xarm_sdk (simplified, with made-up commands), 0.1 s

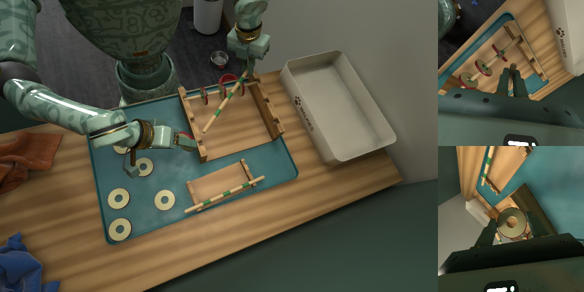R 640 38 965, 9 68 -73, -43 -63 -64, 62. L 466 304 983, 21 16 -96, 75 61 27, 10. Base. Camera 843 -2 1527, -28 22 -93, 34 93 12
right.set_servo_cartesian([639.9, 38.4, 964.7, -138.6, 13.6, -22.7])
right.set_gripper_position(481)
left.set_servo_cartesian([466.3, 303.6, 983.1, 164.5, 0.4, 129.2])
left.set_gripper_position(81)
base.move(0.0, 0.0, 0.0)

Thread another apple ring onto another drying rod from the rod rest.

right.set_servo_cartesian([642.2, 53.4, 978.1, -135.0, 22.6, -21.1])
right.set_gripper_position(465)
left.set_servo_cartesian([453.0, 301.7, 987.5, 164.9, 0.1, 129.7])
left.set_gripper_position(0)
base.move(0.1, -0.1, 0.0)
